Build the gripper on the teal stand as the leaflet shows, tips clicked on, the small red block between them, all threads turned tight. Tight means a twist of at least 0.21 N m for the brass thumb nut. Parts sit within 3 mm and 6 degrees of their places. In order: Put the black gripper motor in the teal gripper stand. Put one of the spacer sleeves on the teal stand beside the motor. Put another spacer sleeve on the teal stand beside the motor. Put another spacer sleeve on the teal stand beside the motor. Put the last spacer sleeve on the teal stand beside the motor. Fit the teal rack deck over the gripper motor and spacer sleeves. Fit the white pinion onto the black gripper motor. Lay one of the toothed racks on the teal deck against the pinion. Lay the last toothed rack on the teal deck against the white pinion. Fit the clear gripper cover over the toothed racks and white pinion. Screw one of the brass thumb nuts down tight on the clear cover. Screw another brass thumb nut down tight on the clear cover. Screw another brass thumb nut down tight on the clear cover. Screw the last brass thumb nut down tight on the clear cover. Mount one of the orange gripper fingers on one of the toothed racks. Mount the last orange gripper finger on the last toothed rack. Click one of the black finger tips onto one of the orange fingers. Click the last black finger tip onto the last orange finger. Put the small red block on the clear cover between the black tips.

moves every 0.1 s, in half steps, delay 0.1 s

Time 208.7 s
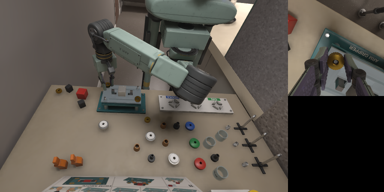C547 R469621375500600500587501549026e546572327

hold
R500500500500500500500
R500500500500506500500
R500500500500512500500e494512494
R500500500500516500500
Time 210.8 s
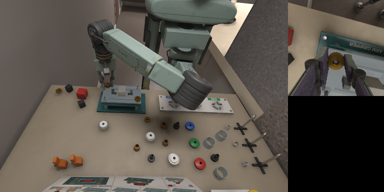C547 R469621375500600500597500525026e544576326

R500500500500510500500
R500500500500508500500
R500500500500508500500
R500500500500508500500
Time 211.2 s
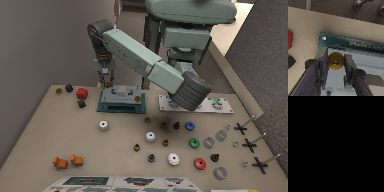C547 R469621375500600500598500519026e543577325

hold
R500500500500506500500
hold
hold
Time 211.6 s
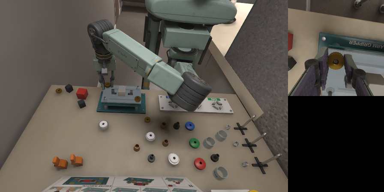C547 R469621375500600500599500516026e543577325

R500500500500500500511
hold
hold
hold
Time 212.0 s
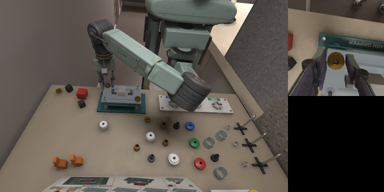C547 R469621375500600500599500516036e543577325

R500496500
R500482500
R496462502e494490506
R476442501500494500500
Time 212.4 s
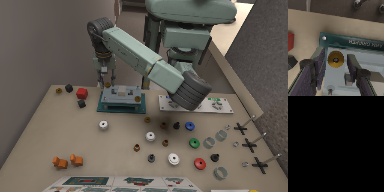C547 R469619375500600500599500516037e543576325

R450436502500484500500
R415462504500474500500
R389500504500468500500e414482536
R376522503500464500500e403496539
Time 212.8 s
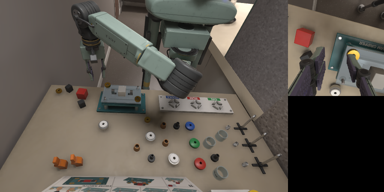C547 R456609375500600501596500530037e535570331

R379526503499464502503e405502543
R379526505499462502500e404508549
R379526505499464502500e405514554
R377530504499464502500e405520559
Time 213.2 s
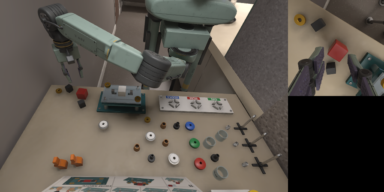C547 R430614376501600501584499554040e514570340

R385538504498466503500e412528559
R409558503498472503500
R438576502498480503500
R469570500
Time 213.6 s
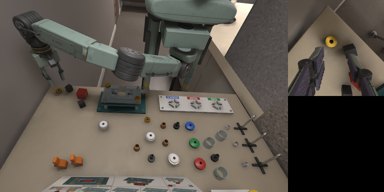C547 R409623377501600501570499571040e495576352

R490552501
R500528500
hold
R498502499500500500500
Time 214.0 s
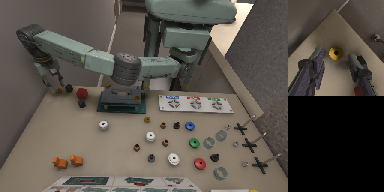C547 R407632377500600500569500573040e493581352

hold
hold
R501514503
R500528504
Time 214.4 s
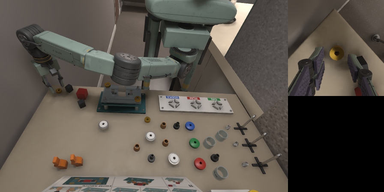C547 R406633377500600500569500573040e493581352

R500534504
R499530502
R500518500
hold
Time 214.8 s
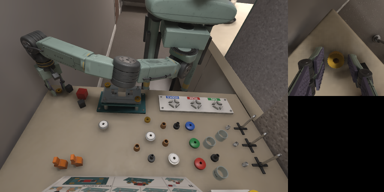C547 R406639378500600500569500573040e492584351

hold
R500500500500500500482
hold
hold
hold
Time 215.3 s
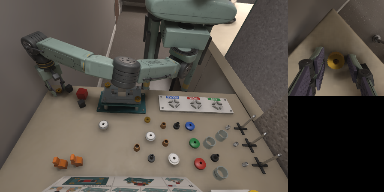C547 R406639378500600500569500573036e492584351

hold
hold
hold
R500500500500500500494
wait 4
R500484500
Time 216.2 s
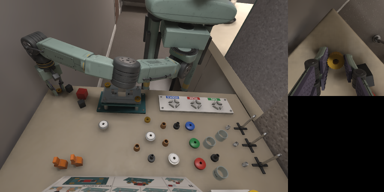C547 R406639378500600500569500573026e492584351

R503462499
R519438493500502500500
R540424480500504500500
R568434467500508500500
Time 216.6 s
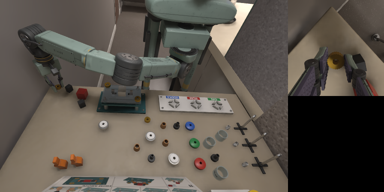C547 R409630377500600500569500572026e494580351

R590450457501510498500
R601462450501510498500
R605468447501512498500
R607470448501512498500
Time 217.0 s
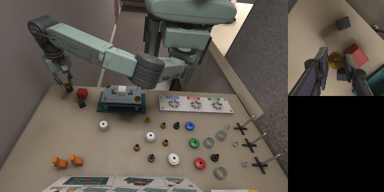C547 R428620367499600500574501567026e510573341

R607470448501512498500e599490458
R607468448500512496500e600496463
R607468448500510496500e601498470
R604468449501510498500e601498478
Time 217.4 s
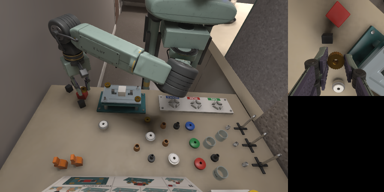C547 R450613357499600500580501560026e533570331

R604470449501512498500e603502481
R600476451501512498500e596508486
R586486459499510497500e581512491
R556506474
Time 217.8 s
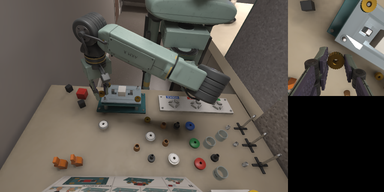C547 R471607347499600500584501554026e554570327

R523526489
R504524498
hold
R500500500
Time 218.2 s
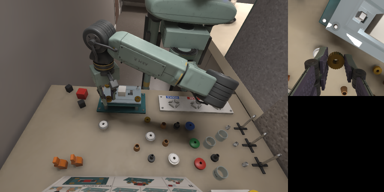C547 R476611344500600500585500552026e562573326

hold
R497500501
R492500514
R483500527
R473502544
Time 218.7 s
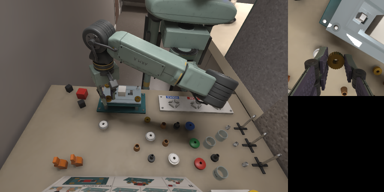C547 R476611345500600500585500553026e561573326

R466506554
R476522539
R491536515502500501500e489518491
R499534502
